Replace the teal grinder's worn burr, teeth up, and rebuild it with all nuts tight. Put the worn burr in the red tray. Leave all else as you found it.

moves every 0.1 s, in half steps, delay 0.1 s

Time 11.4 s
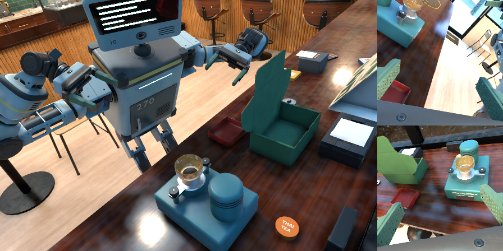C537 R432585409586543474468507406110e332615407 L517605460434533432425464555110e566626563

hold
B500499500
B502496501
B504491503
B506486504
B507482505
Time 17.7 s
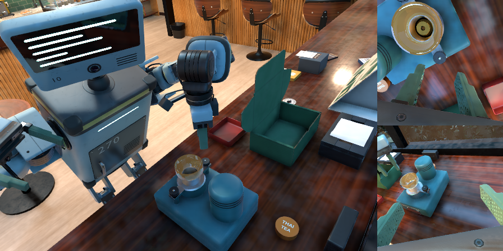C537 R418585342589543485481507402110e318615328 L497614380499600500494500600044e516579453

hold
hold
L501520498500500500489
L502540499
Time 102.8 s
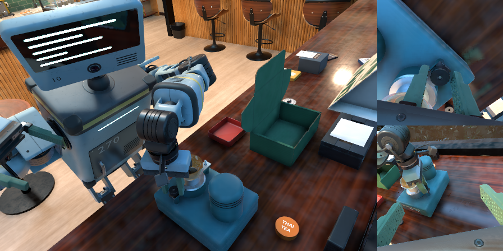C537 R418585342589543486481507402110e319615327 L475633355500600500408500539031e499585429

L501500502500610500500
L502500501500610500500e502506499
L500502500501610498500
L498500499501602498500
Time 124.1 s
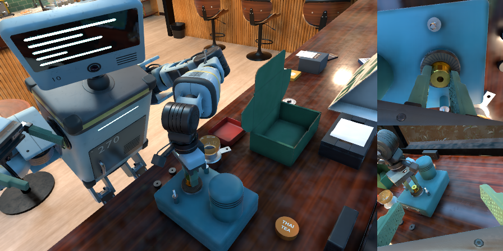C537 R418585343589543485481507402110e319615327 L487637368500600501435500576025e510582441

L499498498500390500500
L499498498500390500500e488474507
L499498498500388500500
L499498498500388500500
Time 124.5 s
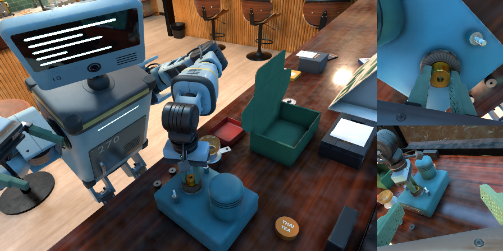C537 R418585343589543485481507402110e319615327 L487637368500600500400500503025e507577442

L499498498498390501500
L499498498498390501500e482472503
L499498498499390502500
L499498498499390502500
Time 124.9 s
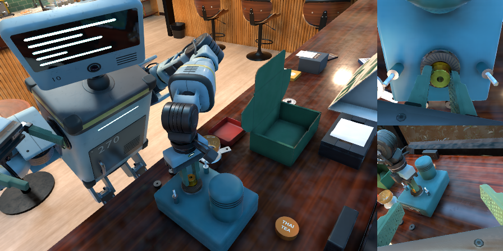C537 R418585343589543486481507402110e319615327 L487637368500600500431500428025e504572442

L499498498499390502500
L499498498499390502500e473470500
L499498498499390502500
L499498498498390501500
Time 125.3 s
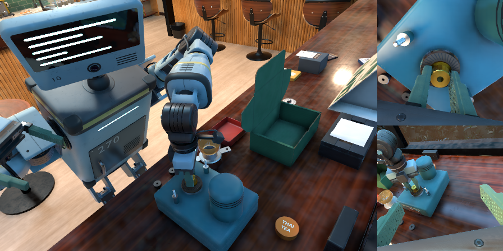C537 R418585343589543485481507402110e319615327 L487637368500600500506500400025e498566442

L499498498498414499500
L499498498498458499500
hold
hold
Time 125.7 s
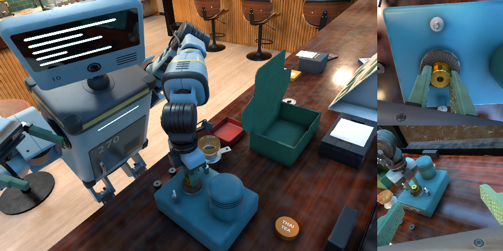C537 R418585343589543486481507402110e320615327 L487637368500600500554500416025e495564442

L499498498498548499510e529524502
L501498498498594499508
L502500501500610500500
L501500502501610498500
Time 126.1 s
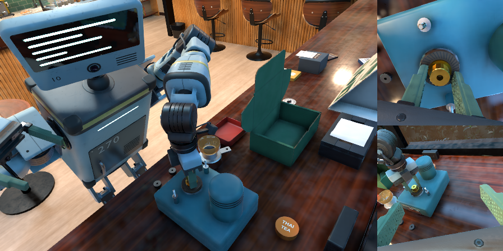C537 R418585342589543486481507402110e319615327 L487637367500600500512500401033e501569442

L500500500501610498500
L500500500500610500500
L502502501500610500500
L502502501500610500500e515520500
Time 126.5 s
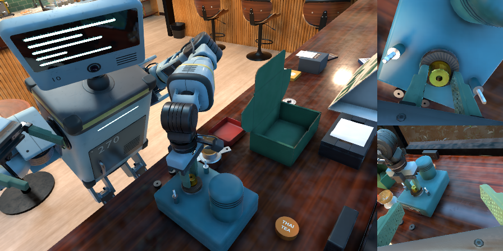C537 R417585342589543486481507402110e319615327 L487637368500600500435500424033e506576442

L500500500500610500500
L500500500498610499500
L500502500498610499500
L500500500501610498500
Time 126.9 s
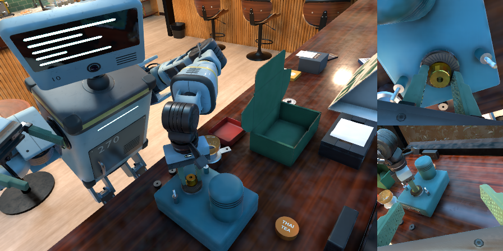C537 R417585342589543485481507402110e320616327 L487637368500600500400500498033e509580442

L500500500501610498500
L498500499500610500500e507516498
L499502502500608500500
L500500500501606498500e502508499
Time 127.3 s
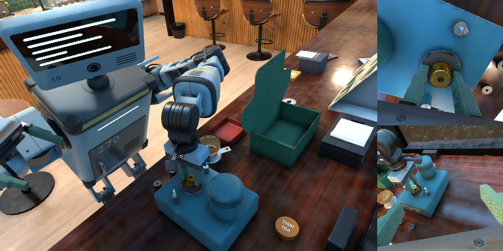C537 R418585342589543486481507402110e320616327 L486637368500600500431500572033e511585441

L502502501501606498500
L500498500500608500500
L500500500500610500500e504512499
L500500500500610500500
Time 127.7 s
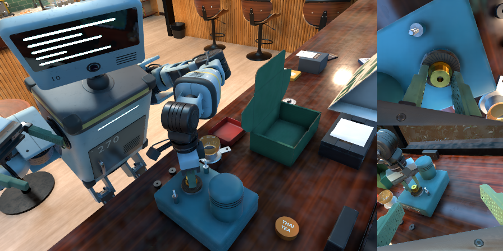C537 R418585342589543486481507402110e320616327 L486637368500600500505500600033e512587441

L500500500501610498500
L500500500501610498500
L500502500500610500500
L500500500500606500500
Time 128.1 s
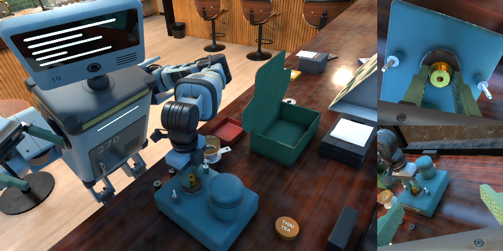C537 R418585342589543485481507402110e319615327 L486637368500600500577500564033e513591440

L500500500500568500500
L500500500500526500500
hold
hold
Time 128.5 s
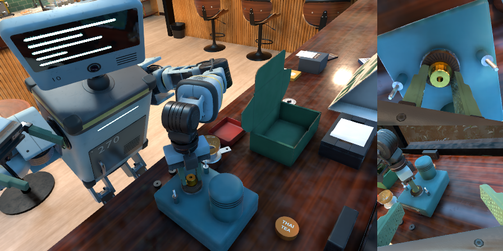C537 R418585342589543486481507402110e319615327 L487637368500600500596500527033e513593440

L500500500500498500487
hold
hold
hold
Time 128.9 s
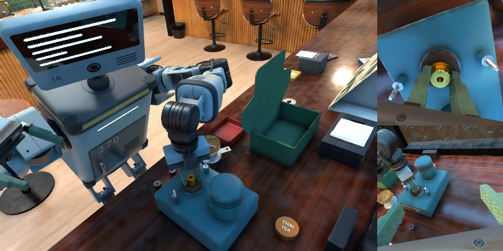C537 R418585342589543486481507402110e319615327 L486637368500600500596500528026e513593440

L500500500501496498500
L500500500500460500493e497486503
L500500500500416500500
L500500500500394500504
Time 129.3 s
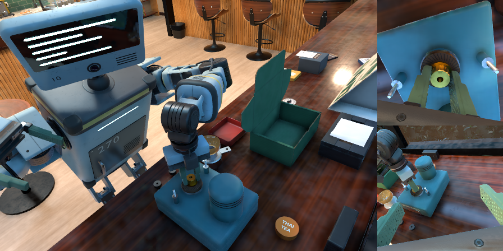C537 R418585342589543486481507402110e319615327 L486637368500600500588500547026e513591440

L500500500500390500500
L500500500500390500500
L500500500499390502500e495482503
L500500500499390502500
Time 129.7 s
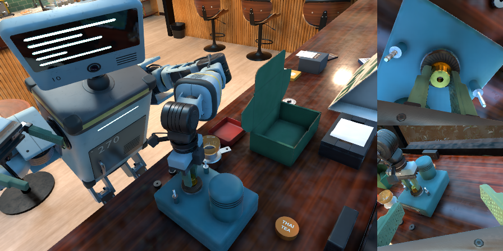C537 R418585343589543486481507402110e319615327 L486637368500600500525500597026e512587440

L500500500499390502500
L500500500500390500500e491476503
L500500500500390500500
L500500500500390500500
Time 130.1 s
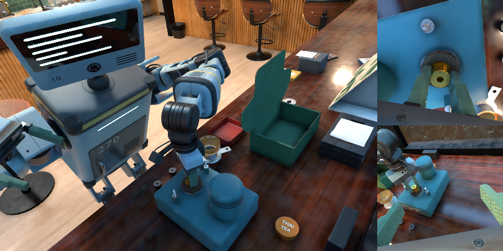C537 R418585343589543486481507402110e319615327 L487637368500600500445500584026e510583441

L500500500500390500500
L500500500500390500500
L500500500499390502500e488474505
L500498500499390502500
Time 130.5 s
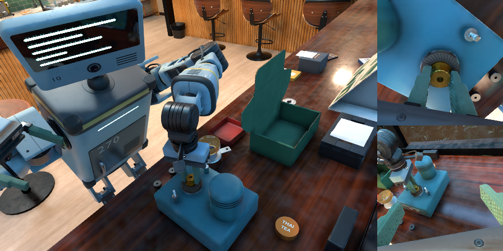C537 R418585343589543486481507402110e319615327 L487637368500600500401500516026e508578442

L500498500500390500500
L500498500500388500500
L500498500499388502500
L498498499499390502500e479472500
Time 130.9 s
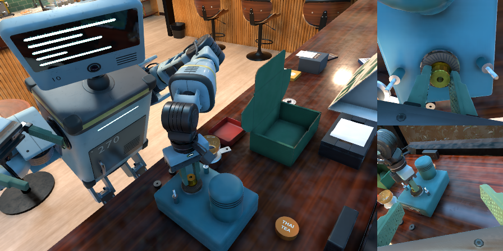C537 R418585342589543486481507402110e319615327 L487637368500600500422500437026e505574443

L499498498499390502500
L499498498499390502500
L499498498499390502500
L498498499499390502500e471470500
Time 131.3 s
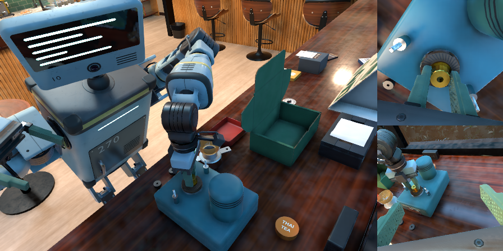C537 R418585343589543485481507402110e320616327 L487637368500600500494500400026e500568443

L499498498500396500500
L499498498500432500500
L499498498500474500500
hold
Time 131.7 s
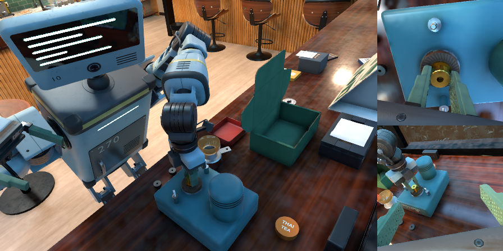C537 R418585343589543485481507402110e320616327 L487637368500600500553500415026e496564442

hold
L500500500500500500500
hold
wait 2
L498500499500548500510e528524504
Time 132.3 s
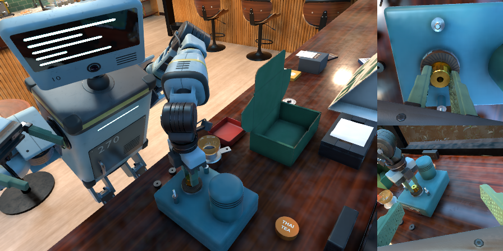C537 R418585342589543485481507402110e320616327 L487637368500600501554500416026e496564442

L498498499498594499507
L500498500500610500500
L502500501500610500500
L500502500500610500500
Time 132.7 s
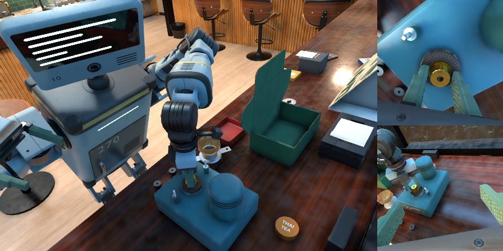C537 R418585343589543486481507402110e320616327 L487637368500600500481500402033e503571443

L500502500500610500500
L500500500501610498500
L500500500501610498500
L500500500500610500500e513520500
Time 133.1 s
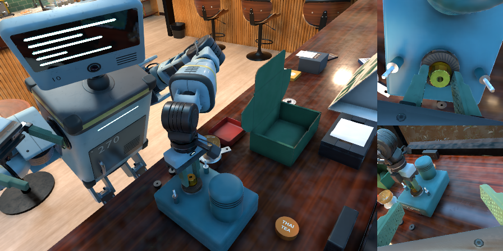C537 R418585342589543486481507402110e320615327 L486637368500600500414500448033e507577442

L502502501500610500500
L502500501500610500500
L500500500500610500500
L500500500500610500500
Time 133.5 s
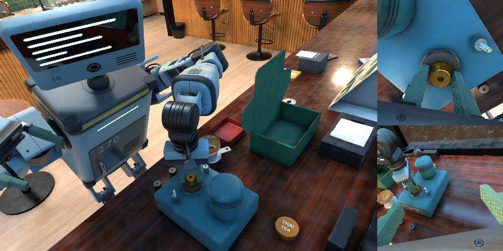C537 R418585342589543486481507402110e320615327 L487637368500600500404500528033e510582442

L498502499500610500500e506514500
L500502500498608499500
L500500500499606498500e502506499
L500500500501606498500
